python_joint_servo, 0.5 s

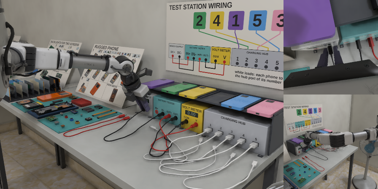R joints -47 88 100 79 -79 -52 -20, 935 43 42, 48 -14 -87, -29 -96 0, 18. Torso joints 639. Camera -11 -479 407, 84 47 -27, 49 -87 -1
arm.servo_j([-0.815, 1.529, 1.739, 1.385, -1.382, -0.902, -0.356])
arm.gripper.move(0.018)
torso.move(0.639)

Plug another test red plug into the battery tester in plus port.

arm.servo_j([-0.860, 1.554, 1.719, 1.450, -1.387, -0.928, -0.371])
